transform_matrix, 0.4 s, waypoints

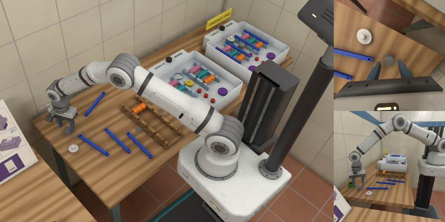R 376 -593 45, 0 1 -100, 57 -82 -1, 48. Base. Camera 711 370 1255, -47 -47 -75, -76 65 7
matrix: 0.824 0.566 -0.002 0.376 0.566 -0.824 0.006 -0.593 0.002 -0.006 -1.000 0.045; gripper: 0.048
base: 0.000 0.000 0.000

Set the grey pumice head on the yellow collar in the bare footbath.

matrix: 0.824 0.566 -0.002 0.377 0.566 -0.824 0.006 -0.591 0.001 -0.006 -1.000 0.021
